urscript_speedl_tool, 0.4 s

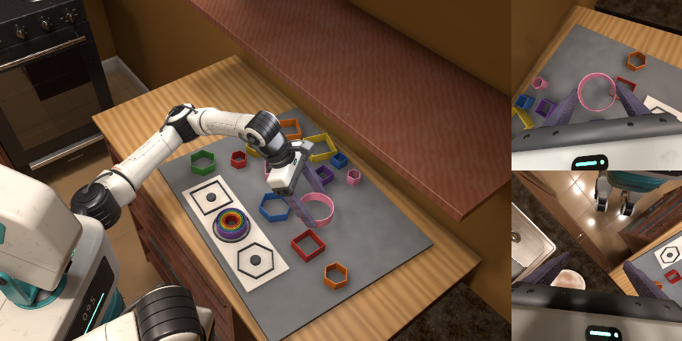R -94 738 207, 0 100 0, 21 0 98, 128. L 141 918 685, 50 85 -18, -35 1 -94, 87. Base. Camera 1911, 0 75 66, 100 0 0

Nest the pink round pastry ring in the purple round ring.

speedl(in_tool([0.000, 0.000, 0.000, 0.00, 0.00, 0.00]), a=5) # right
rq_move(0) # right
speedl(in_tool([-0.180, 0.090, -0.110, -0.18, 0.00, 0.30]), a=5) # left
rq_move(88) # left
set_base([0.000, 0.000, 0.000])
